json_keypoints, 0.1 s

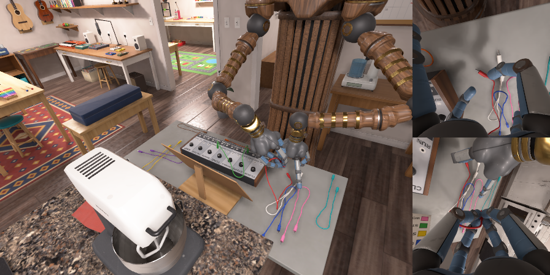R 638 144 221, -24 52 -82, 40 82 40, 5, tips 0 -12 178, 13 0 178, 0 12 178, -12 0 178. L 475 153 59, 0 0 -100, -56 83 0, 44, tips 0 32 163, 146 0 157, 0 -31 163, -146 0 157. Base. Camera 1343 325 879, -62 -51 -59, -58 81 -9
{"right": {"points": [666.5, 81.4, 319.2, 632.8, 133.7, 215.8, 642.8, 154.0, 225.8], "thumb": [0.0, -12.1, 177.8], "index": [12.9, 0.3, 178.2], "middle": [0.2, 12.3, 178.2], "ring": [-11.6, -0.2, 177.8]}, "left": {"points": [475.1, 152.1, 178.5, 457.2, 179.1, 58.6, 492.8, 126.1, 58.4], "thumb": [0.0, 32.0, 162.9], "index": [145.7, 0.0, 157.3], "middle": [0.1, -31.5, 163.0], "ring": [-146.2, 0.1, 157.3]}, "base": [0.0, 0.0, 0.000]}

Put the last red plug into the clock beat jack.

{"right": {"points": [666.5, 81.4, 319.3, 633.7, 135.7, 216.9, 641.8, 152.1, 225.0], "thumb": [1.0, 13.9, 158.8], "index": [-26.2, -1.2, 146.7], "middle": [2.1, -25.7, 148.2], "ring": [25.3, -0.2, 147.0]}, "left": {"points": [475.4, 151.3, 170.7, 458.6, 174.8, 50.8, 491.8, 128.7, 50.6], "thumb": [0.0, 29.0, 162.9], "index": [145.7, 0.0, 157.2], "middle": [0.1, -26.5, 163.0], "ring": [-146.2, 0.0, 157.5]}}
